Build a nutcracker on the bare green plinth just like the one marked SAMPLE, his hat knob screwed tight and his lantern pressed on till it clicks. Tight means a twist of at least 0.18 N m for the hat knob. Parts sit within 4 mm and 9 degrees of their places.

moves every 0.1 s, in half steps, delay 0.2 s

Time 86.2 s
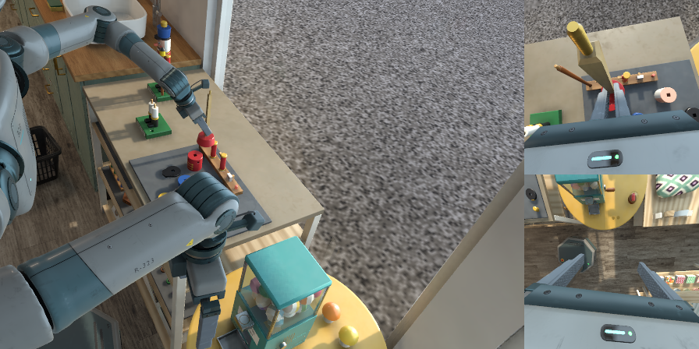C542 R494674350500600500533500406128e430606293 L483744571543586526551500414012e383669598

L398488588
L400488589
L402490590
L404490590
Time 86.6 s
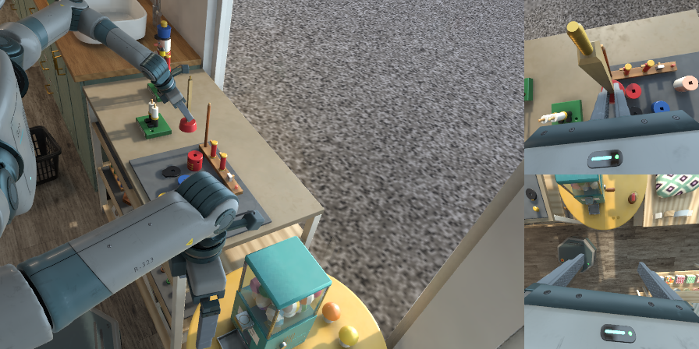C542 R494673350500600500533500406128e430606293 L464742587543586526551500414012e359664602

L404492593500498500500
L407492597
L410490596
L414492591
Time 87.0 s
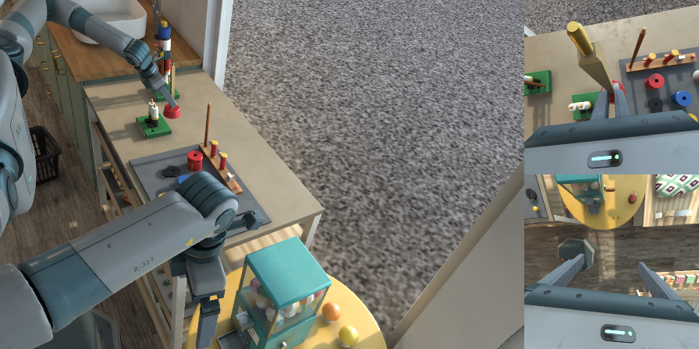C542 R494674350500600500533500406128e430606293 L447741603543587526551500414012e337659601

L425500579
L439510564
L462518539
L480522517
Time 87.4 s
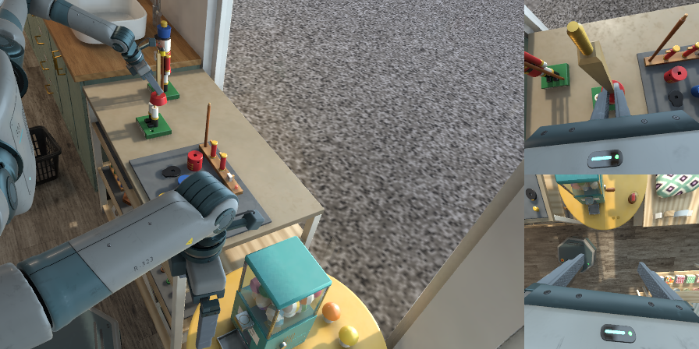C542 R494673350500600500533500406128e430606294 L431740620543587526552500414012e322655598

L494516504
hold
hold
hold
